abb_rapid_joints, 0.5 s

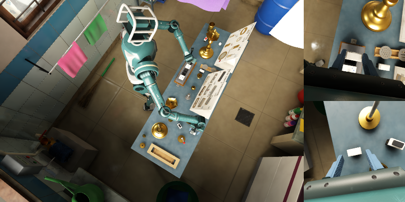R joints 25 64 -32 57 -123 80 113, 357 -655 831, -17 -22 -96, -79 61 0, 61. L joints 73 0 -106 72 -126 88 130, 500 20 860, 33 37 -87, 75 -66 0, 44. Torso joints 469. Base. Camera 54 -836 2437, 0 31 -95, 98 -18 -6
T_ROB_R: MoveAbsJ [25.0,64.4,-32.5,57.3,-122.7,79.8,113.3], vmax, fine, tool0;
T_ROB_R: g_MoveTo 60.9;
T_ROB_L: MoveAbsJ [73.1,0.1,-106.2,71.8,-126.0,88.0,129.7], vmax, fine, tool0;
T_ROB_L: g_MoveTo 43.9;
Set_torso [468.9];
Set_base [0.0,0.0,0.0];

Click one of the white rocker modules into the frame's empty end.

T_ROB_L: MoveAbsJ [72.6,0.3,-106.4,71.4,-126.3,87.7,130.1], vmax, fine, tool0;
T_ROB_L: g_MoveTo 38.0;
Set_base [0.1,0.2,0.0];
